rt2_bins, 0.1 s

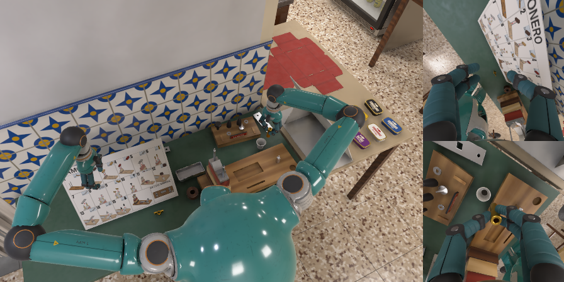R 415 -407 178, -2 -2 -100, -86 -51 3, 6, tips 0 -12 144, 12 11 146, -12 12 146. L 392 336 343, 0 0 -100, 86 -51 0, 47, tips 0 33 145, 12 -32 146, -12 -32 146. Base. Camera -273 183 1336, 52 -23 -82, -41 -91 -1

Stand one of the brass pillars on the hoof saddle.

0 120 144 138 128 128 128 255 128 128 128 128 128 128 128 128 128 128 128 128 128 128 128 160 128 128 128 128 128 128 128 128 128 128 128 128
